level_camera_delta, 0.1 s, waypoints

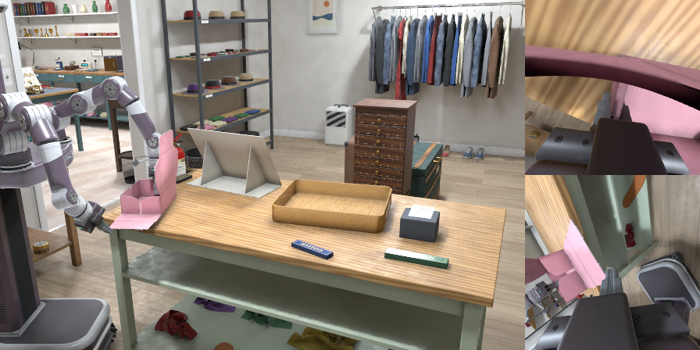R -569 692 1628, 35 74 57, -41 67 -62, 0. L -474 700 2064, 0 100 -6, -6 -6 -100, 13. Base. Camera 1514, -1 30 96, 100 2 0

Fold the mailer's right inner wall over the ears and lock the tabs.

R505515528499500500501 L500500502492500501487 B500500500
